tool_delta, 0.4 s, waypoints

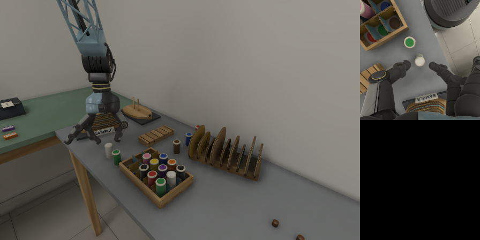R -267 391 608, 1 99 -16, -97 -3 -26, 46, tips 0 -36 176, 30 125 157, 0 33 178, -30 122 159. Base. Camera 477, 1 45 89, 100 -2 0

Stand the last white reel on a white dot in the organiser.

R499500511500500500491t500505500i500500500m500495500r500503498 B500500500
